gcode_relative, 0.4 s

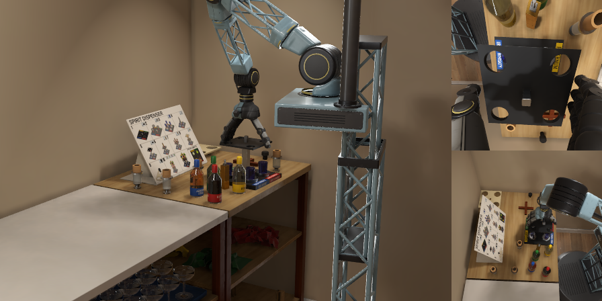R 422 -335 166, -1 2 -100, 96 -27 -2, 152, tips 0 -102 170, 30 100 173, 0 100 173, -30 100 173. Base. Camera -310 2367 827, 28 -93 -24, -96 -29 1

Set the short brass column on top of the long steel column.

G91 G1 X0.1 Y-0.1 Z12.8
M100 (thumb) 0.0 3.7 1.4
M100 (index) 0.0 -2.1 1.6
M100 (ring) 0.0 -2.8 1.7
